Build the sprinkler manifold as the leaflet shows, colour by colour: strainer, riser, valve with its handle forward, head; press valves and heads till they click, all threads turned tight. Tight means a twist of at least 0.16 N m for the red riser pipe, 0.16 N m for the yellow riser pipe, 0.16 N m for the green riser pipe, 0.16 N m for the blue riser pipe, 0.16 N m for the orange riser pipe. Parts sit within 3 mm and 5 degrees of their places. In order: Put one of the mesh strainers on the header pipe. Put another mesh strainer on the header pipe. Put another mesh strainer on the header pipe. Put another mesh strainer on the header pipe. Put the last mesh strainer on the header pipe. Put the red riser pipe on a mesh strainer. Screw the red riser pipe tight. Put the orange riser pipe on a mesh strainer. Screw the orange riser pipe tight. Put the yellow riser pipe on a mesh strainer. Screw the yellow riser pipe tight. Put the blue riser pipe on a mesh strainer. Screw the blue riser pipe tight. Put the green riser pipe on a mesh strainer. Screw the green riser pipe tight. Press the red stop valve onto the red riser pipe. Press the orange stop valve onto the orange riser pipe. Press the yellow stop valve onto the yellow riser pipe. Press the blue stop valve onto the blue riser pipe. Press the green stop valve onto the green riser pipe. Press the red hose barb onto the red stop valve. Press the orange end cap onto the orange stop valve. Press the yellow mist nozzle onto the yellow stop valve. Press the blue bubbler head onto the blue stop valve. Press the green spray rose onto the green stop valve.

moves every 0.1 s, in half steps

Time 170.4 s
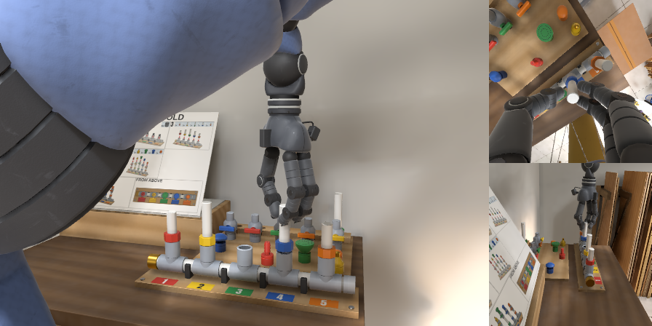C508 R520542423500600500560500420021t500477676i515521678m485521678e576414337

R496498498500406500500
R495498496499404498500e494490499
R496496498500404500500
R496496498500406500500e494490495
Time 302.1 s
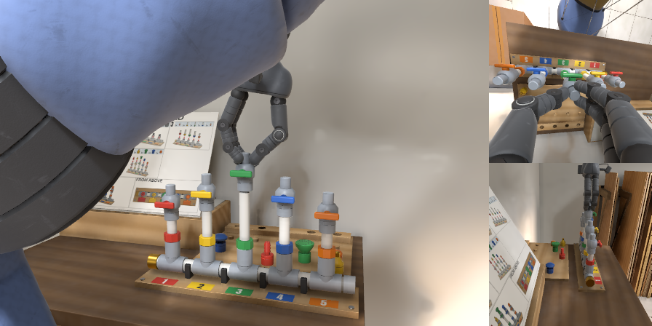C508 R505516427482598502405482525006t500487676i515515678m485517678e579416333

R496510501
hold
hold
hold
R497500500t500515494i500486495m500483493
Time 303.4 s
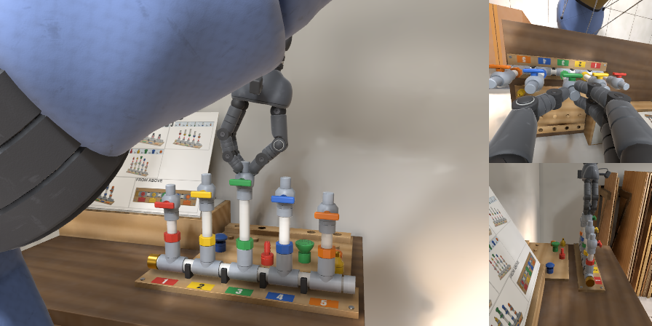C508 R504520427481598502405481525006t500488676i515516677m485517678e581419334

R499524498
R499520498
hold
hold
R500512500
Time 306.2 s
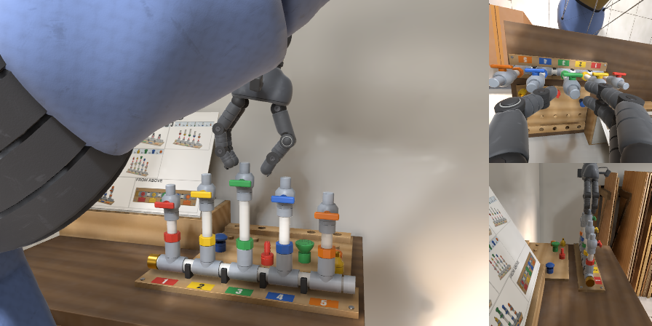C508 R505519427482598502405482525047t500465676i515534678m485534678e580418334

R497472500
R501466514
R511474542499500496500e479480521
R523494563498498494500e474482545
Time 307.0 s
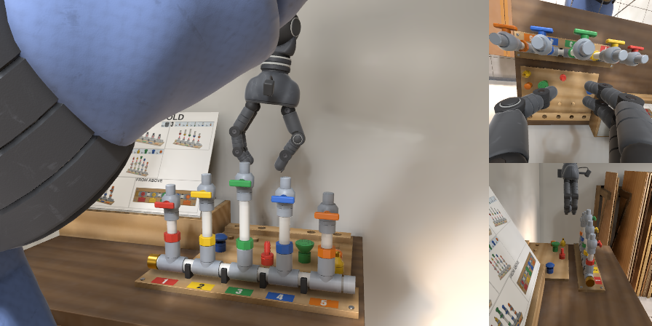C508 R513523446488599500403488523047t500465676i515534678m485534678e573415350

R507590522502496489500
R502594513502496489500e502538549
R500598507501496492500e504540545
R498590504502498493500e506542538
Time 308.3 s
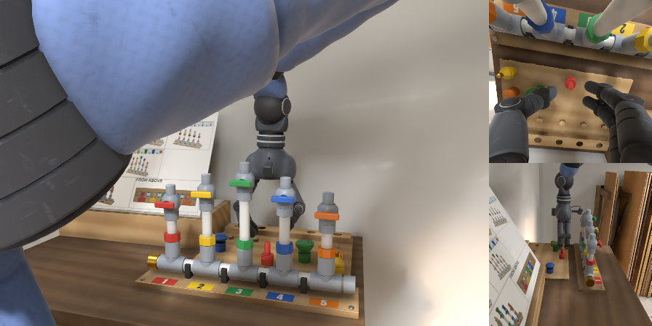C508 R515559451497600500402497519047t500465676i515534678m485534678e574431367

hold
hold
R499520498t500505500i500495500m500496500
R499544498
R499552498500498500500t500505500i500495500m500496500e506530518
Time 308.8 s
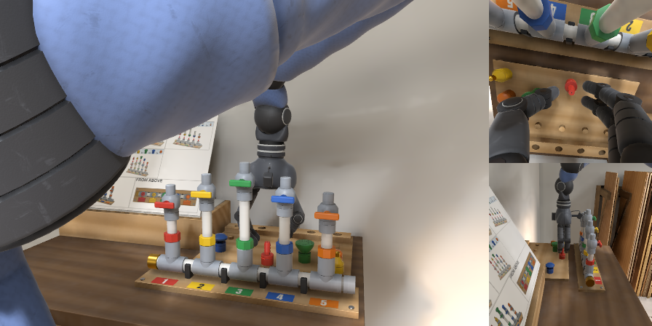C508 R515566450497600499402497519039t500469676i515530678m485531678e574434369

R497546500t500505500i500495500m500496500
R497532500502500499500t500505500i500495500m500496500
R499522498t500505500i500495500m500496500
R496510498t500505500i500495500m500496500
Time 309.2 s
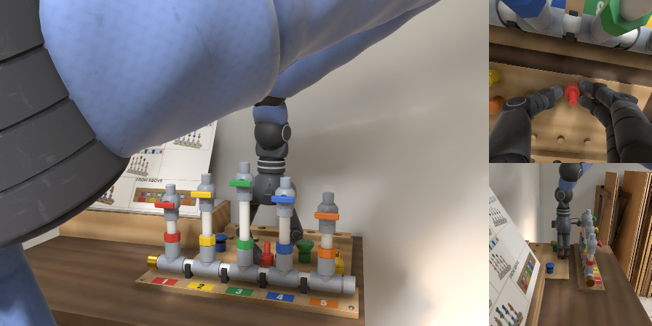C508 R515573450497600500402497519028t500475676i515525678m485526678e575438372

R497502500t500505500i500495500m500496500
Rt500505500i500495500m500496500
Rt500505500i500495500m500496500
Rt500499500i500501500m500496500
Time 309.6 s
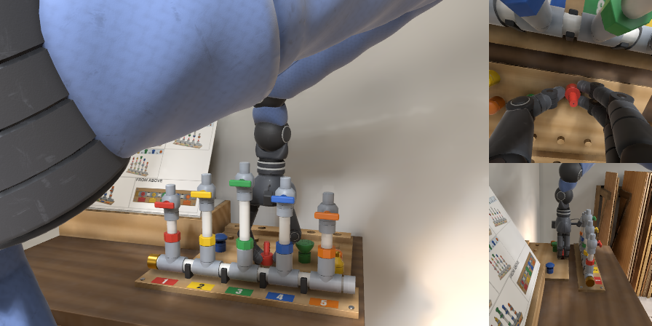C508 R515573450497600500402497519020t500479677i515521678m485522678e575439372

Rt500499500i500501500m500496500
Rt500506498i500495498m500497499
Rt500513496i500491497m500495498
Rt500509497i500494498m500498499
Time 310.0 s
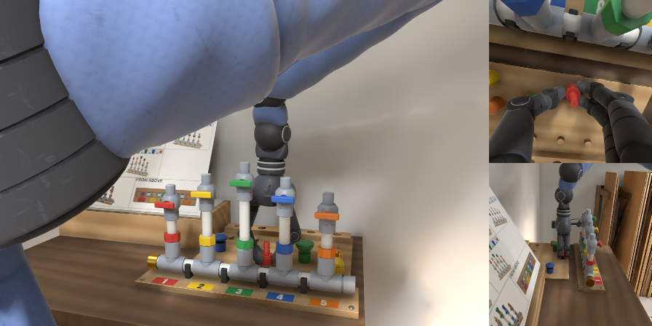C508 R515573451497600500402497519017t500481676i515520678m485521678e575439372

Rt500509497i500493498m500495498
Rt500510496i500491497m500492497
R497490500
R497482500
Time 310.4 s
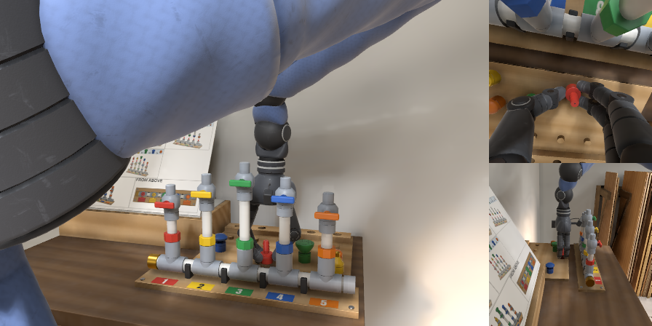C508 R515572451497600500402497519017t500481676i515520678m485521677e575438372

R497468500500498500500m500493498
R496454498500496500500
R493432498500494500500e491462479
R492412499500492500500e485450477
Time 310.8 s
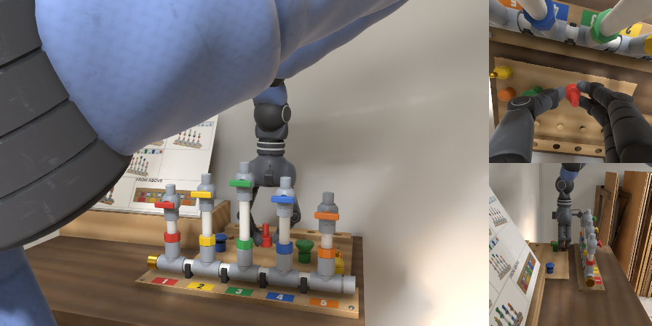C508 R515560450497600500401497515017t500481676i515520678m485521678e574432368

R486400498500488500500e482448476
R482400496498486501500t500511496i500490497m500491497e481448475
R475400494498486501500t500513495i500488496m500490497e477448477
R465402494498486501500t500514494i500487496m500489496e474448482
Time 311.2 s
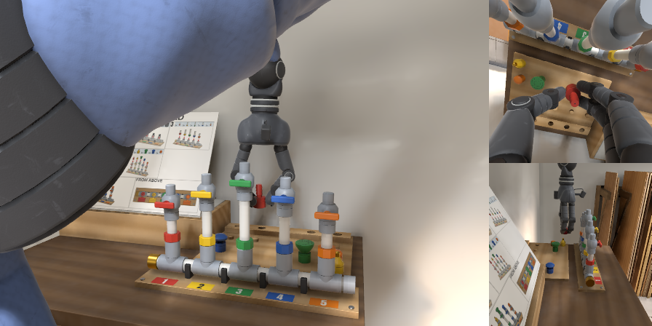C508 R511538450496600500400496505016t500481676i515520678m485521677e570420362

R454408490499486498500
R442416486499486498500i500488496
R429430483498484501500
R419444479498484501500e466466505
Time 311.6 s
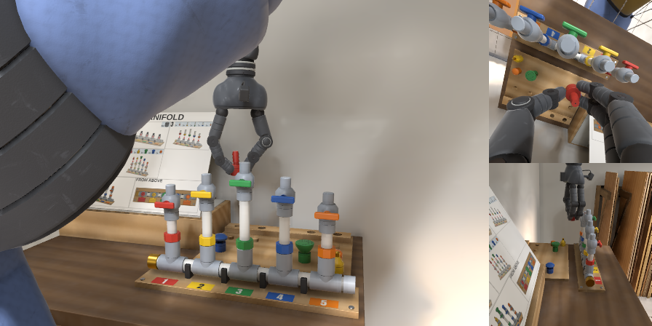C508 R497521447496600499400496493016t500481676i515520678m485521677e563409360

R409458476498486501500e462470513
R402470474498486501500e465478519
R401480475498488501500e465484527
R403490475498488501500e467488530
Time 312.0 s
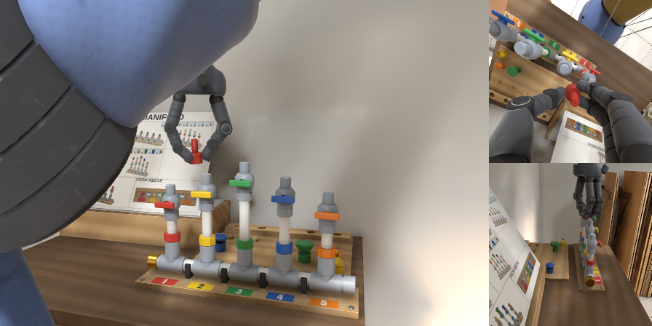C508 R476515442497600498401497483016t500481676i515520678m485521677e553402364

R419512479498490501500e478502534
R441530485500494503500e488514534
R468532491500496503500
R489526496
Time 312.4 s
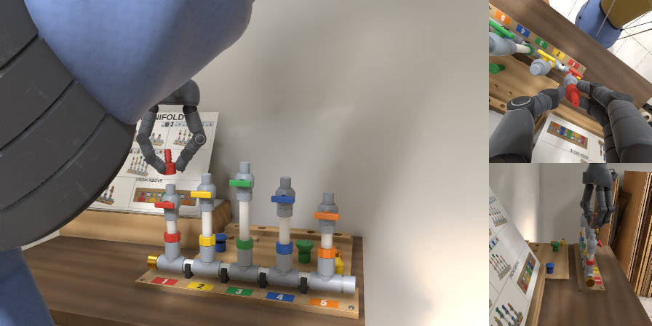C508 R465521439496600498402496479016t500481676i515520678m485521677e548402371

R497516500t500511496i500489496m500491497
R497508500t500509497i500491497m500493498
R496502498
hold
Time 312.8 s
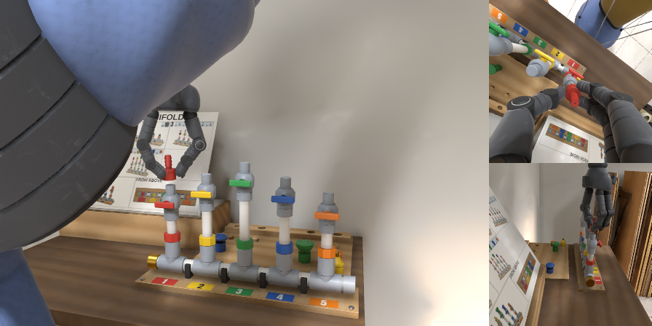C508 R465523439496600498402496479017t500481676i515520678m485521678e549404372

hold
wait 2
R500504500497500502500
R503510500495500504500
R503512500
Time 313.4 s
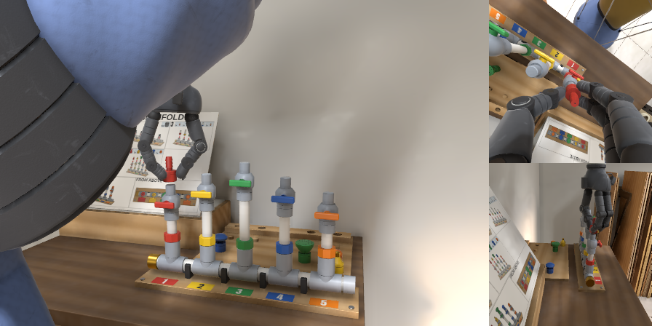C508 R466525439494600496403494479017t500481676i515520678m485521678e551406373

R497510500
R494510499
R496510498
hold
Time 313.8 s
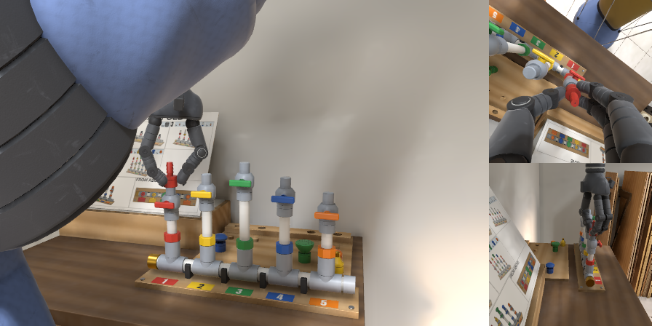C508 R466527439494600495403493479016t500481676i515520678m485521677e551408374

Rt500510496m500492497
Rt500512496i500489497m500491497
Rt500513495i500488496m500490497
R497500500t500518492i500485494m500487495
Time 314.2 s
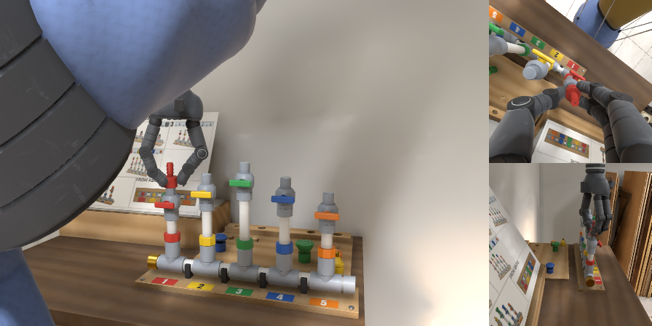C508 R466527439494600496403493479016t500481676i515519678m485521677e551408374

R497502500t500527486i500477490m500479491
R498504501t500531484i500474489m500476490
R498508501i500474488m500476490
R501512502
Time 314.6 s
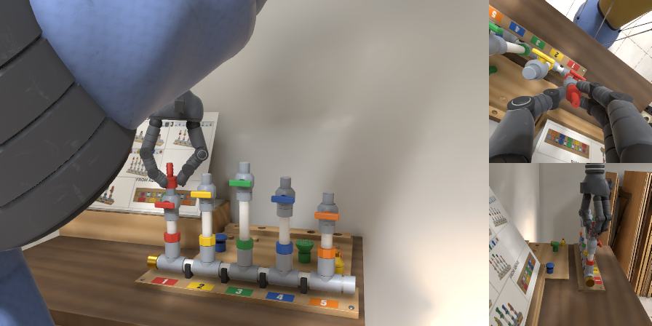C508 R466528439494600496403493479014t500483675i515519677m485520677e551408375

R501514502
R498514501
R498516501
R500520500500500500500
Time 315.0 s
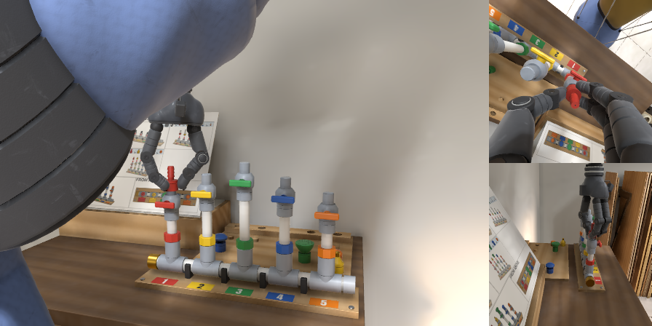C508 R466530439494600496403493479014t500483675i515518677m485520677e552410376

R500524500
R500520500
R497520500e500506507
hold
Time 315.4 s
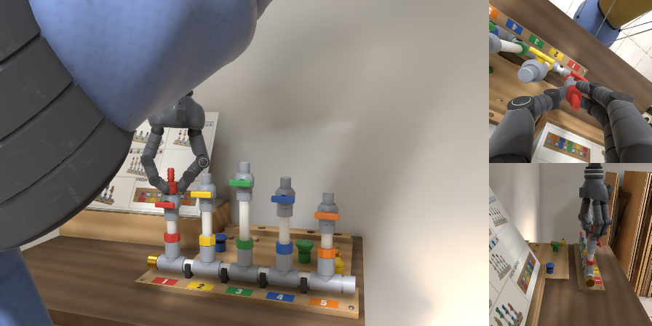C508 R467532439493600496403492479013t500484675i515518676m485521677e553411376

hold
R498510501
R500504500
R499498498
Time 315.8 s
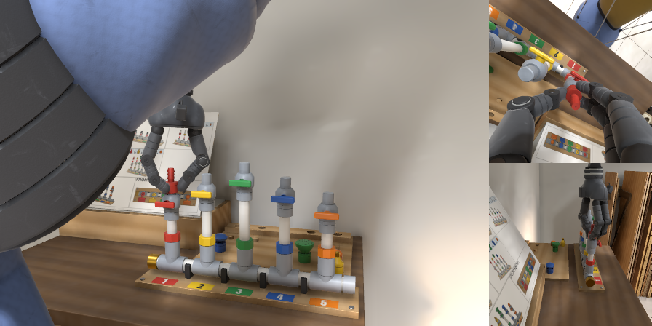C508 R467531439493600496403492479013t500484675i515518676m485521677e552410376

R497492500
R497492500
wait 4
R497498500
R499500498
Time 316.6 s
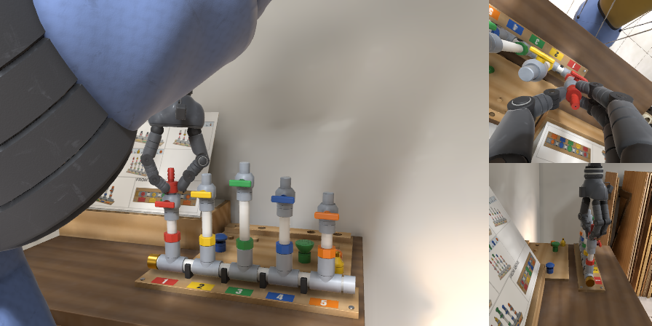C508 R467531439494600496403493479013t500483675i515518677m485521677e552410376

R498502497
R496504495
hold
hold
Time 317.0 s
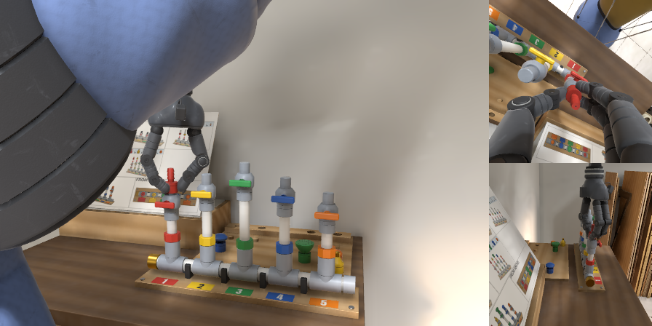C508 R466531439494600496403493479015t500482675i515519677m485521677e552410376

hold
Rt500516493i500487496m500487496
Rt500500501i500499500m500499500
Rt500499500i500501500m500501500
Rt500498500i500502500m500502500
Rt500497499i500503500m500503500
Rt500490500i500509500m500508500
Rt500483500i500515500m500514500
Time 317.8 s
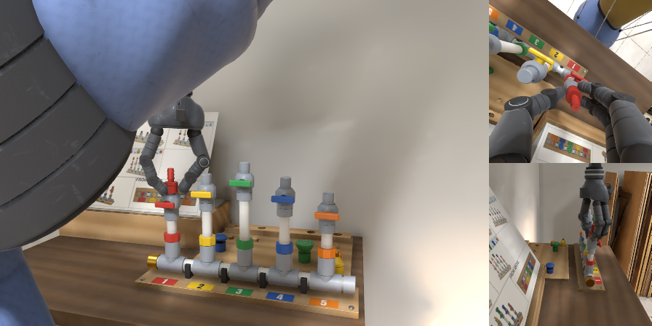C508 R467532439494600496403493479024t500477675i515523677m485526677e552410376

Rt500487501m500511500
Ri500507501m500504501
Ri500501501
R497488500
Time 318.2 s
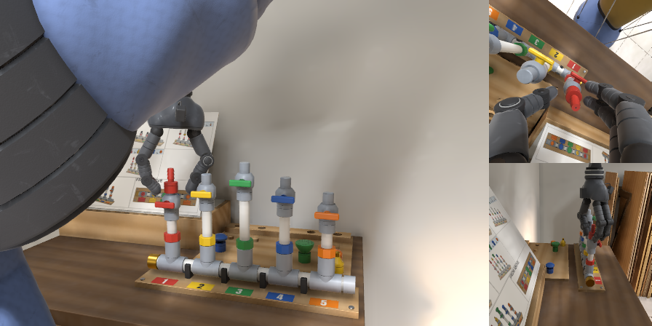C508 R466532439494600496403493479047t500465676i515535678m485535678e552410376

R497470500m500499500
R497446500500502500500e495474474
R500422500500504500500e494462462
R518418504502512499500e503468455
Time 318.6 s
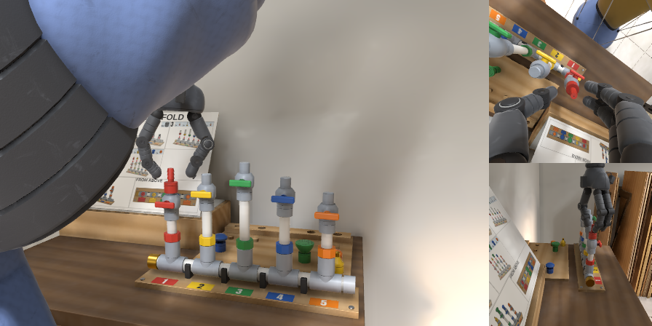C508 R467521439493600496402493480047t500465676i515534678m485534678e551404370

R552438508500520497500e520484450
R580470512499526498500e535504453
R591502517500530500500e545520463
R591524517502534499500e546530475
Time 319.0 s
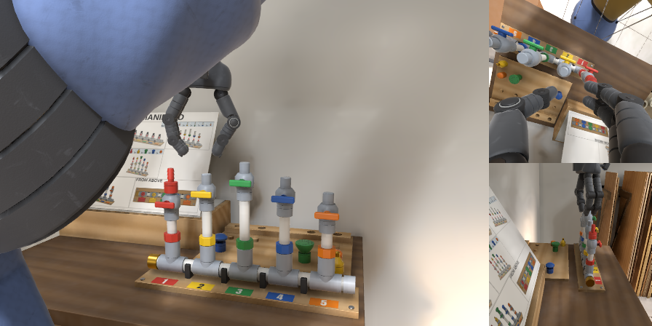C508 R483514441493600498400493499047t500465676i515534678m485534678e558404360

R587534515500536497500e544534479
R581538514500534497500e539536483
R577540512502534496500
R576542510502536496500
